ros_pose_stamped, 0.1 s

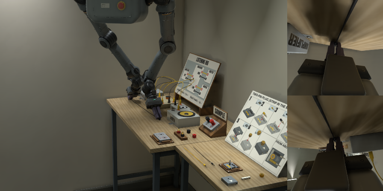R 101 -210 838, -51 -50 -70, 70 -72 0, 10. L 436 115 838, 51 50 -71, -70 72 0, 10. Base. Camera -1920 -855 1580, 90 33 -27, 35 -94 0
right_pose: {position: {x: 0.1008, y: -0.2102, z: 0.8384}, orientation: {x: 0.855, y: 0.348, z: -0.357, w: 0.145}}
right_gripper: {position: 0.0105}
left_pose: {position: {x: 0.4364, y: 0.1153, z: 0.8385}, orientation: {x: -0.348, y: 0.856, z: 0.145, w: 0.355}}
left_gripper: {position: 0.0100}
base: {forward: 0.0000, left: 0.0000, turn_left: 0.000}

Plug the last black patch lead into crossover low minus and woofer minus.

right_pose: {position: {x: 0.1005, y: -0.2104, z: 0.8498}, orientation: {x: 0.863, y: 0.351, z: -0.337, w: 0.138}}
right_gripper: {position: 0.0003}
left_pose: {position: {x: 0.4354, y: 0.1149, z: 0.8485}, orientation: {x: -0.348, y: 0.855, z: 0.145, w: 0.355}}
left_gripper: {position: 0.0004}
base: {forward: 0.0000, left: -0.0001, turn_left: 0.000}
